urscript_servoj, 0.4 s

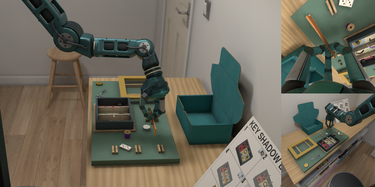R joints -6 30 61 -32 -67 -123, 596 -2 113, 1 0 -100, -72 70 0, 0, tips 0 -7 151, 9 5 153, -6 4 152. Torso joints 814. Base. Camera 717 -1176 803, -13 88 -45, 98 17 5
servoj([-0.1017, 0.5302, 1.0672, -0.5645, -1.1607, -2.1542])
rq_move(255)
set_thumb([0.000, -0.007, 0.151])
set_index([0.009, 0.005, 0.153])
set_middle([-0.006, 0.004, 0.152])
set_torso([0.814])
set_base([0.000, 0.000, 0.0000])

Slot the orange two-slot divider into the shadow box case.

servoj([-0.2853, 0.2503, 1.5166, -0.6004, -1.4111, -2.0994])
set_thumb([0.000, 0.003, 0.145])
set_index([-0.009, -0.005, 0.141])
set_middle([0.009, -0.005, 0.141])
set_base([0.000, 0.000, 0.0005])
